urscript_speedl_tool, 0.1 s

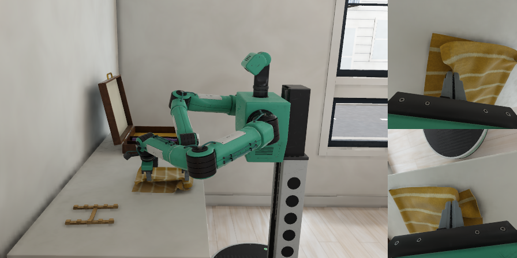R -21 628 1506, 0 94 34, 2 34 -94, 2. L -198 631 1499, -1 94 35, -1 -35 94, 2. Base. Camera 686, 0 25 97, 100 -2 0

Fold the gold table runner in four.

speedl(in_tool([-0.005, 0.036, 0.045, -0.59, -0.04, 0.00]), a=5) # right
rq_move(248) # right
speedl(in_tool([-0.001, -0.035, 0.042, 0.59, 0.03, 0.01]), a=5) # left
rq_move(248) # left
set_base([0.000, 0.000, 0.00])
